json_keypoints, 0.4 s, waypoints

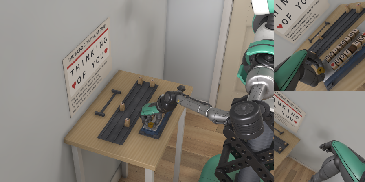R 441 -179 1278, 0 0 -100, 100 0 0, 96, tips 15 -12 123, 21 106 124, 4 106 125, -13 107 122, -28 104 102. L 427 335 892, 1 1 -100, -98 18 -1, 17, tips 15 -29 124, 24 -61 125, 6 -62 125, -11 -43 56, -22 -42 51. Base. Camera 44 1426 1939, 30 -74 -60, -92 -38 0
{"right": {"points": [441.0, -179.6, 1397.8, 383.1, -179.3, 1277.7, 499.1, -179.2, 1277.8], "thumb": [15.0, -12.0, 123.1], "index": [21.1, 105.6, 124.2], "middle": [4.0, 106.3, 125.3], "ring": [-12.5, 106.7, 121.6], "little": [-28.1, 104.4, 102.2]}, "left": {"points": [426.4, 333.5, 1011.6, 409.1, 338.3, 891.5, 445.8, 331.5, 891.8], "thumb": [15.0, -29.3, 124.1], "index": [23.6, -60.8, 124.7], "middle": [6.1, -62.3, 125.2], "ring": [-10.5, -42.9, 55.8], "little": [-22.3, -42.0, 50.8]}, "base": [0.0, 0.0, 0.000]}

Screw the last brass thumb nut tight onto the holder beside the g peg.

{"right": {"points": [441.5, -179.1, 1397.7, 383.6, -178.9, 1277.6, 499.6, -178.8, 1277.7]}, "left": {"points": [426.3, 338.6, 1009.3, 419.3, 344.7, 889.1, 435.3, 329.4, 889.4], "thumb": [15.0, -44.3, 119.1], "index": [22.6, -54.8, 123.1], "middle": [5.5, -55.0, 122.5], "ring": [-10.7, -43.0, 55.4], "little": [-21.9, -42.0, 50.8]}, "base": [-0.2, 0.1, 0.000]}
